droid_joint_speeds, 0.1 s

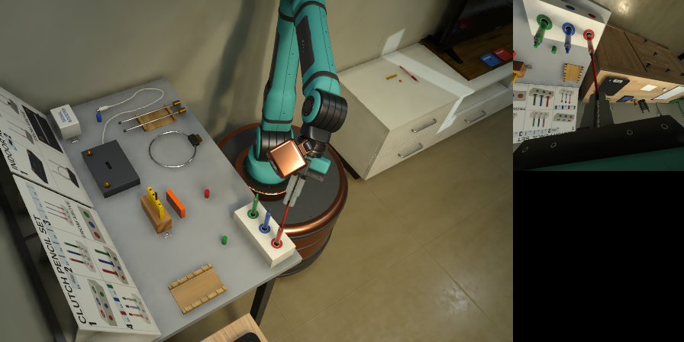R joints -63 -19 114 -20 51 35, 351 446 253, 49 38 -79, -60 80 0, 4. Camera 827 902 1152, -39 -49 -78, -86 49 12

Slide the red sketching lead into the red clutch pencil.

[0.00, -0.01, 0.12, -0.03, -0.10, 0.05, 1.00]
